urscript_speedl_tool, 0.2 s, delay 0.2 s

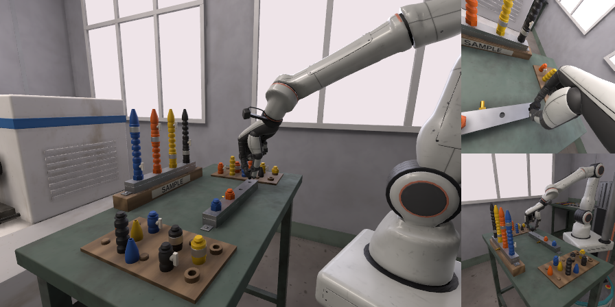R 70 216 754, 0 100 1, -45 -1 89, 8, tips 21 47 176, 22 89 178, 9 64 89, -15 60 80, -31 60 72. Base. Camera 1108, 0 20 98, 100 -1 0

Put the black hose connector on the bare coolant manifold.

speedl(in_tool([0.000, -0.001, 0.024, 0.00, 0.00, 0.00]), a=5)
rq_move(255)
set_thumb([0.000, 0.000, 0.000])
set_index([0.000, 0.000, 0.000])
set_middle([0.000, 0.000, 0.000])
set_ring([0.000, 0.000, 0.000])
set_little([0.000, 0.000, 0.000])
set_base([0.000, 0.000, 0.00])
